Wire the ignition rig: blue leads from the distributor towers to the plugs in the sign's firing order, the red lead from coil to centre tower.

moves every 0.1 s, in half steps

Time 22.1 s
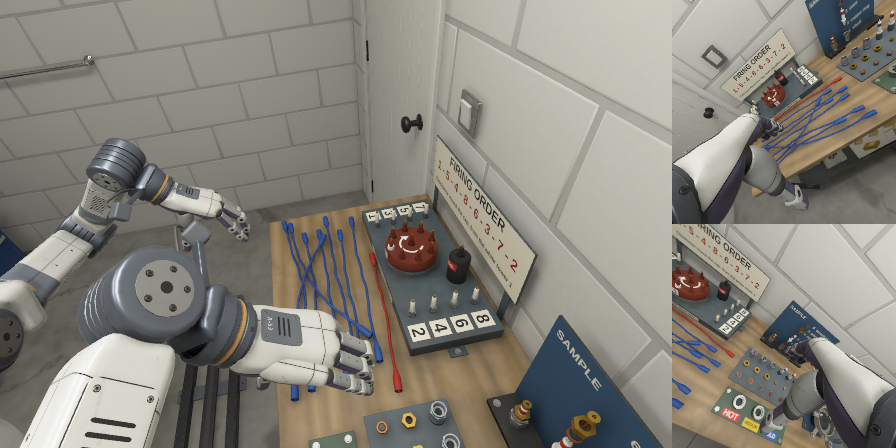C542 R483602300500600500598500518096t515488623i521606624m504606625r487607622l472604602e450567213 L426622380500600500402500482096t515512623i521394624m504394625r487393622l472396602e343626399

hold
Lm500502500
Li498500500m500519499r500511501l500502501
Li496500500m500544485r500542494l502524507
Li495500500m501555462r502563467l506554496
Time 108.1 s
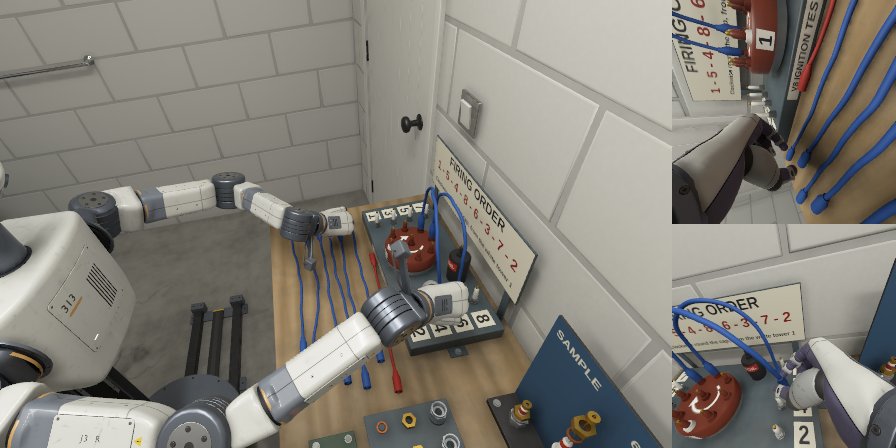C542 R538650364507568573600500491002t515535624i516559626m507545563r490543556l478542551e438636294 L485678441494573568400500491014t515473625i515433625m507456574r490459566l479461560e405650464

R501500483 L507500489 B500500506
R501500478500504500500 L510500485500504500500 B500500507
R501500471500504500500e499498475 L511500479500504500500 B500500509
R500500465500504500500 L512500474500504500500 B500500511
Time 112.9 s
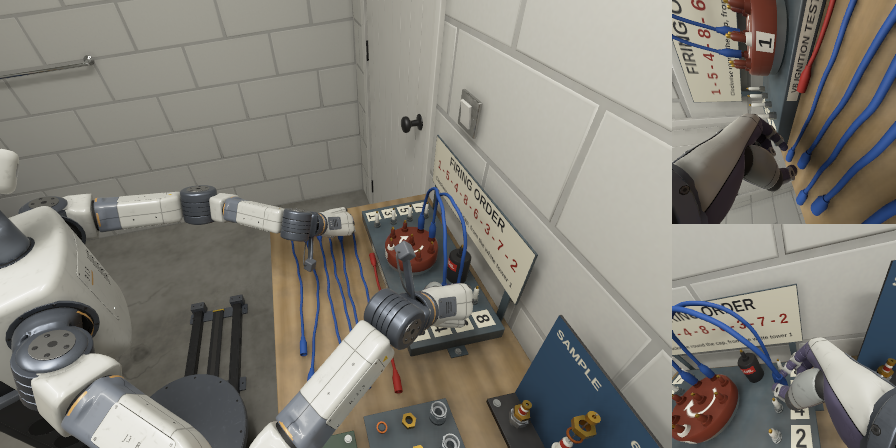C542 R542649362507568573600500490002t517535624i516559626m507545563r490543556l478542551e451638277 L485678441494573568400500492014t515473625i515433625m507456574r490459566l479461560e390646443

R576480498
R586472511
R585488526
R575518534
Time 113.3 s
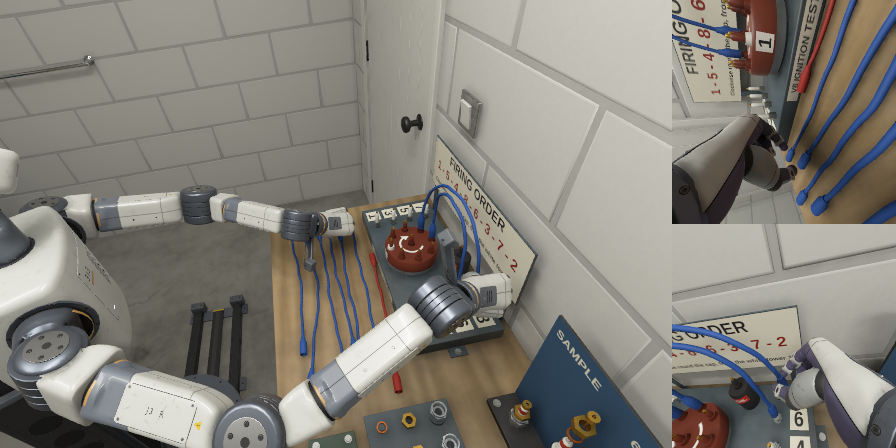C542 R558647365506568573600500491002t517535624i516559626m507545563r490543556l478542551e458636294 L485678441494573568400500492014t515473625i515433625m507456574r490459566l479461560e390646443

R550538540
R525544541
R508534533
R502520522
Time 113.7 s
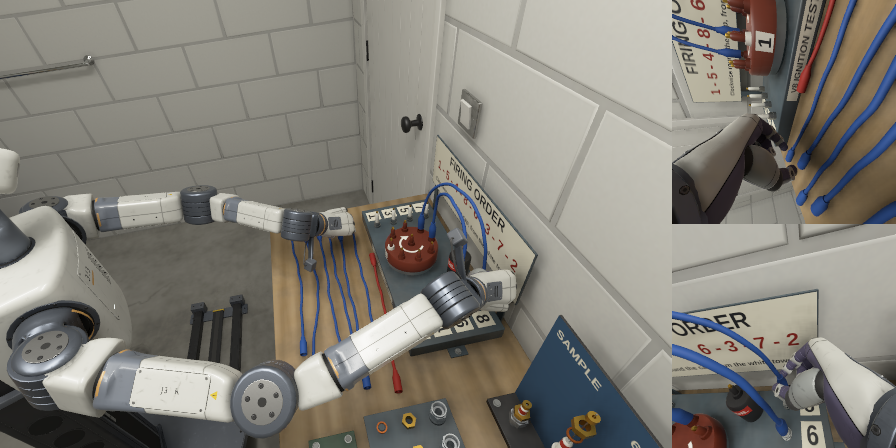C542 R563654373507568573600500491002t517535624i516559626m507545563r490543556l478542551e460637307 L486678441494573568400500492014t515473625i515433625m507456574r490459566l479461560e390646443

hold
hold
hold
R500506504t502533483i507467482
R502512508t503536482i508464480
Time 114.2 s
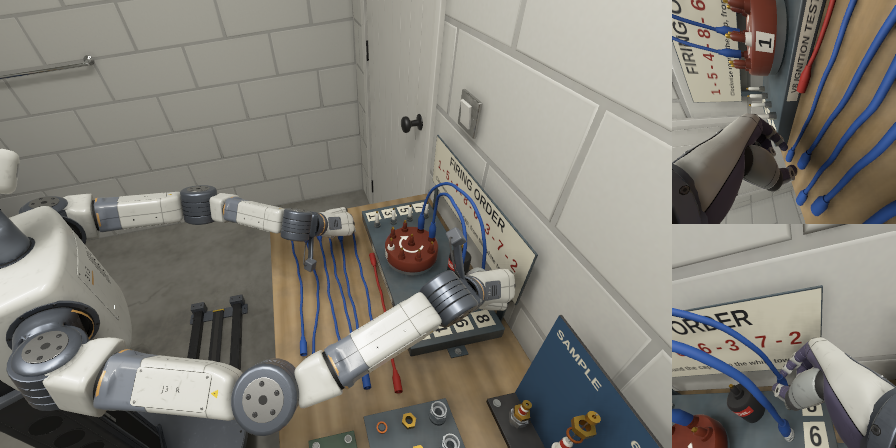C542 R563655373507568573600500490002t516535624i516559626m507545563r490543556l478542551e460637309 L486678441494573568400500492014t515473625i515433625m507456574r490459566l479461560e390646443

R502516508t503536481i508464479
R502514503
R499518498501500495500
R496522498504500491500
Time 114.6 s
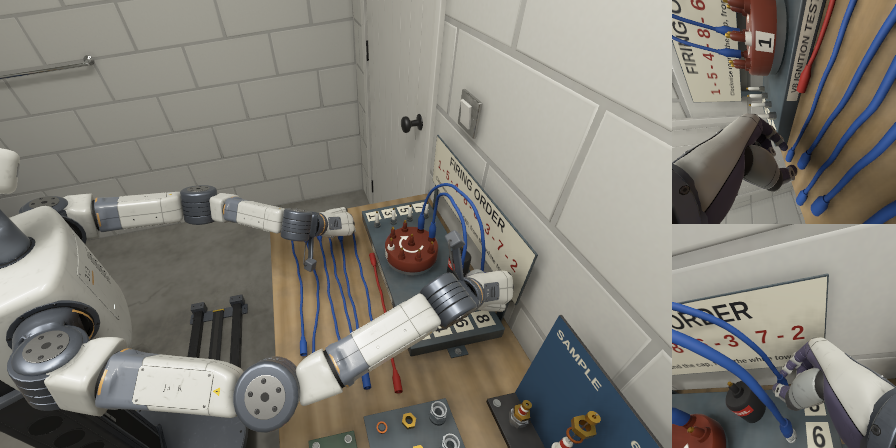C542 R564658375508568573600499491002t516536624i516559625m507545563r490543556l478542551e460639309 L486678441494573568400500492014t515473625i515433625m507456574r490459566l479461560e390646443

R493530497504500491500
R495532499502500492500
R498534497
R501542497497500502500
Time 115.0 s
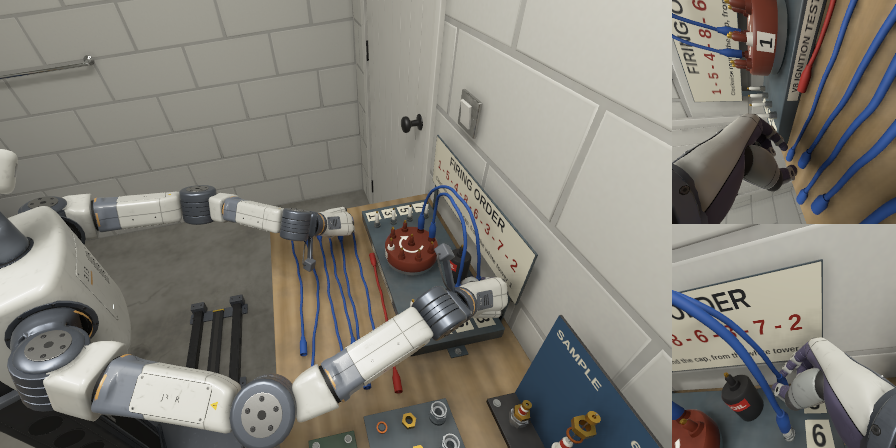C542 R563662374512566575599492490002t517536624i516559625m507545563r490543556l478542551e459644305 L485678441494573568400500492014t515473625i515433625m507456574r490459566l479461560e390646443

R503546498
R502546499495500508500
R502548499
hold
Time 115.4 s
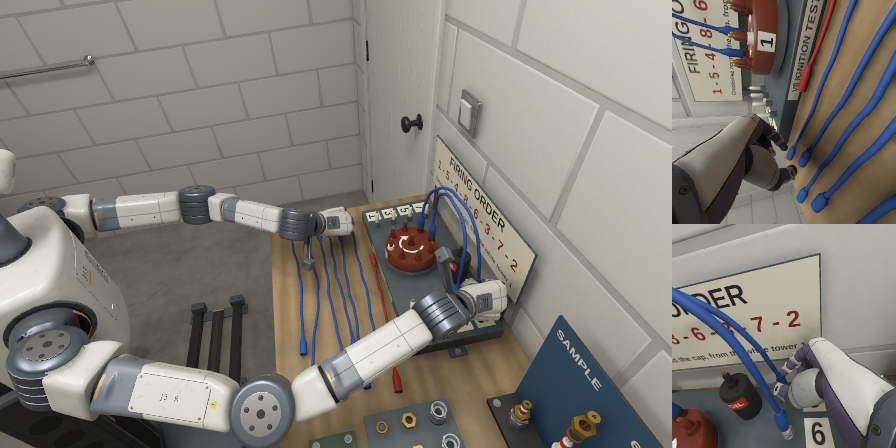C542 R563663374512565575599493490001t519536624i516560626m507545563r490543556l478542551e459644306 L485677441494573568400500492014t515473625i515433625m507456574r490459566l479461560e390646443

R503542501496498505500e499500498
R501534502e498500497
R503522501497500502500
R502512503498500501500
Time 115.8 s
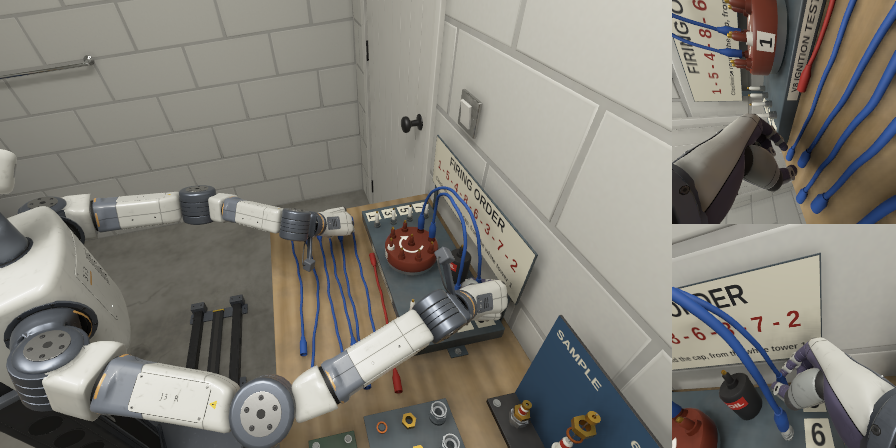C542 R563663374512565575599492490001t519536624i516560625m507545563r490543556l478542551e459644305 L485678441494573568400500492014t515473625i515433625m507456574r490459566l479461560e390646443

R501512502
R501512502
hold
hold
hold
Rt502535481
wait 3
R501506502t501521492i504478491
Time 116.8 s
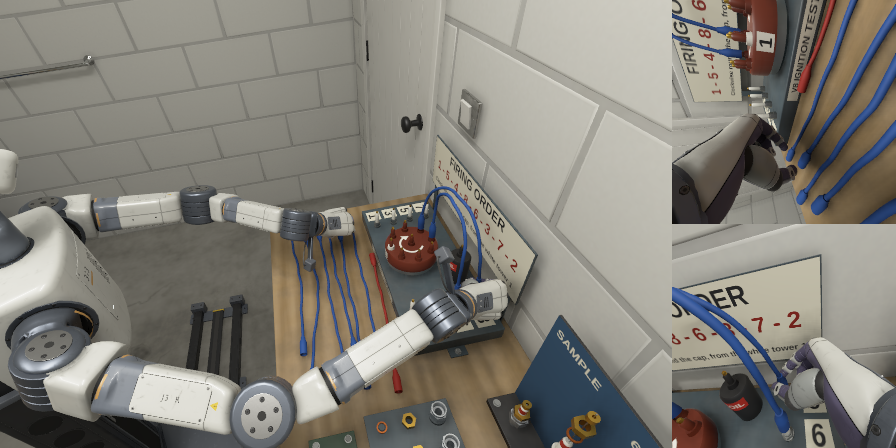C542 R563663374512565575599492490001t519536624i516560625m507545563r490543556l478542551e459644305 L485678441494573568400500492014t515473625i515433625m507456574r490459566l479461560e390646443

R501502502t500502499i500498499
R501500502t500498500i500502500
R499500503500500500500t500496500i500504500
Rt499492500i500506500m500500502r500499502l500499501
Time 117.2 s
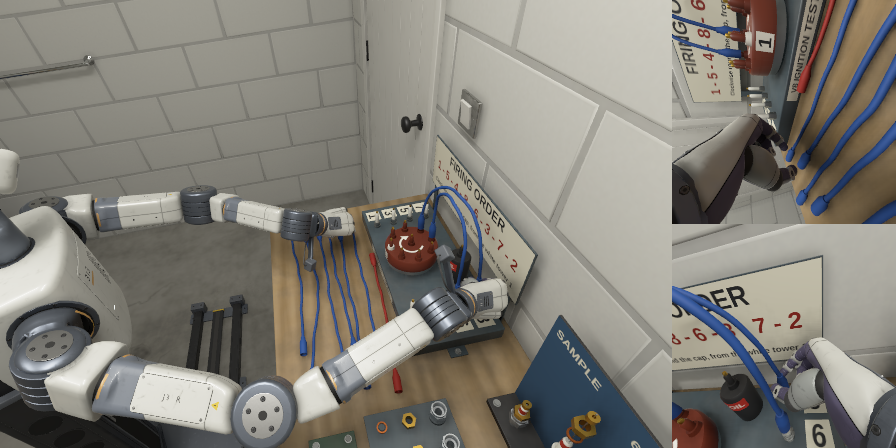C542 R563662374512566574599492491007t518533624i515564626m507545563r490543556l478542551e459643305 L485678441494573568400500492014t515473625i515433625m507456574r490459566l479461560e390646443

R500500496t498492500i500506499m500499505r500498503l501498503
R492492472498500501500t497495501i499503500m500497506r501497504l501498506
R482484443494500501500m500500506r500499506l501499503 Le500490504
R467478422477498500500t498500500i500499500m500500503r500500504l500500502
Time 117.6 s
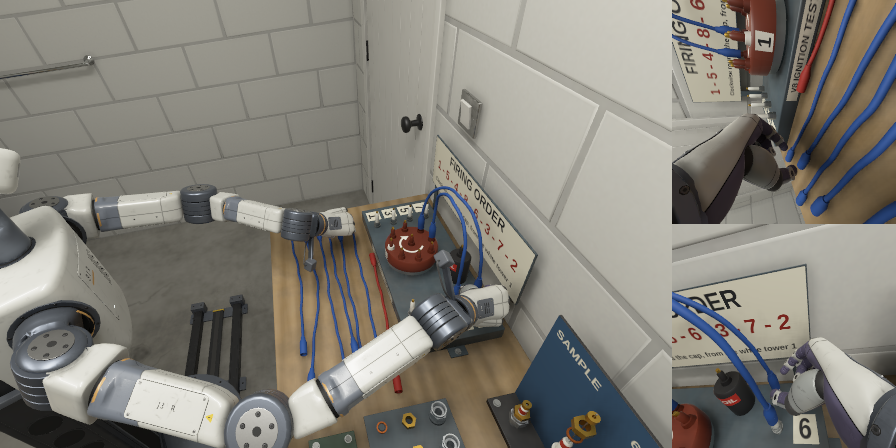C542 R561661367512568572599493491015t516526625i515568626m507543569r490540562l478540556e458643299 L486678441494573568400500492014t515473625i515433625m507456574r490459566l479461560e390645443

R452476417461496500500m500500502r500500504l500500502 Le501482506
R438480425452496501500m500500502 L498500501
R430486437450496502500r500500502 Le500484507
R421492450448496503500m500500502r500500502l500500502
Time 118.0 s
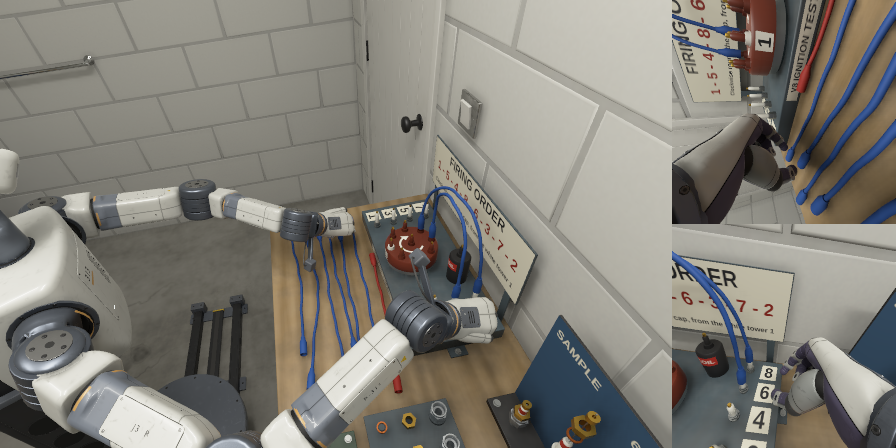C542 R548658351511588546599490496014t515527624i515567625m507544572r490540565l478540558e453637283 L485678441494573568400500492014t515473625i515433625m507456574r490459566l479461560e391642445

R416498457448496503500m499500502r500500501 Le500486504
R411504465447496501500m499500502l501500501
R409508473448496503500l501499501 L499500503e502488503
R405514482447494504500m500500501 Le500488504
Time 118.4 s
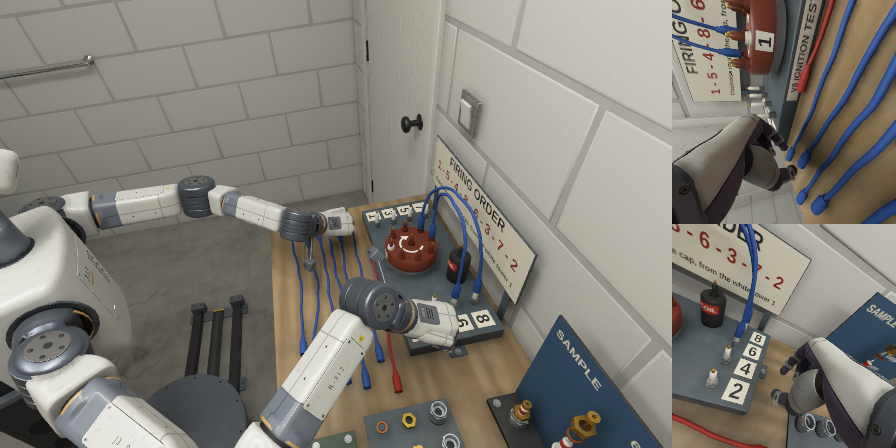C542 R529659342509599511600491502014t515527624i515567625m506543573r490540566l479539560e449633274 L485678441494573568400500492014t515473625i515433625m507456574r490459566l479461560e391640445

R407520489448494503500
R410526494448496503500
R415530498448496503500 L498500501e503494501
R420534504447496504500 Le501494502
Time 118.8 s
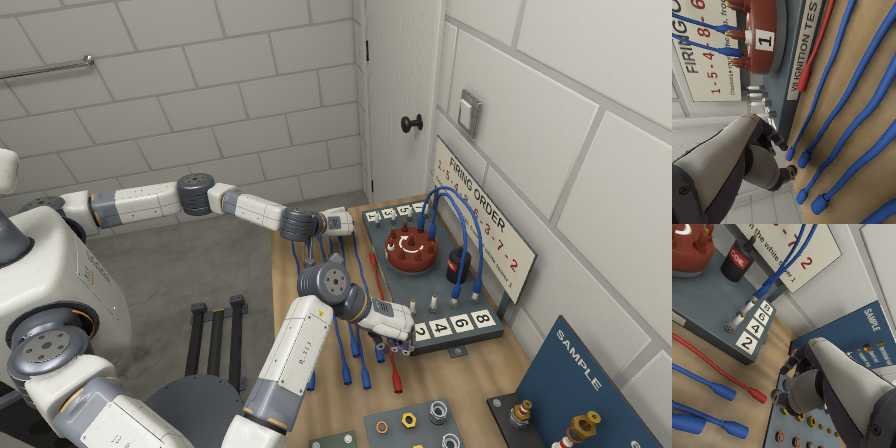C542 R511664339509597476599493508014t515527624i515567625m506543574r490540566l479539560e449633273 L485678441494573568400500491014t515473625i515433625m507456574r490459566l479461560e391638446

R427538507447496504500
R438544509448496503500 L500500500
R450548509448496503500e526512554
R466544509454498502500 L500500500500498500500
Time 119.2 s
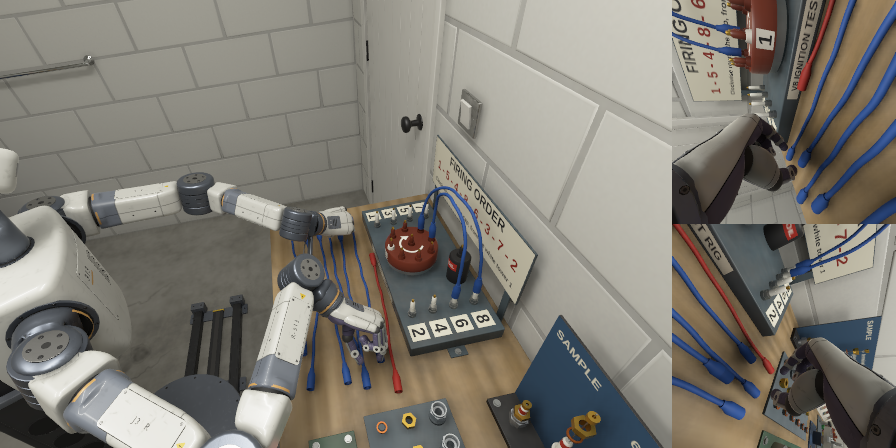C542 R499673339508582443599498512014t515527624i515567625m506543574r490540566l479539560e453635281 L485678441494573568400500491014t515473625i515433625m507456574r490459566l479461560e391638446

R479536508463498501500
R489528504479498501500
R494522501489498502500
R498512501
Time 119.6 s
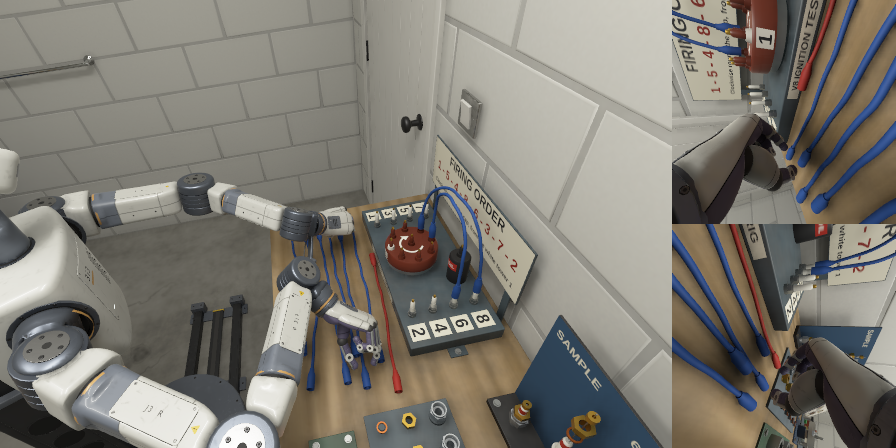C542 R497678339509573432599500513014t515527624i515567625m506543574r490540566l479539560e455637287 L485678441493573568400500491014t515473625i515433625m507456574r490459566l479461560e391638446

hold
hold
hold
L498500501
L497500502 B501501498
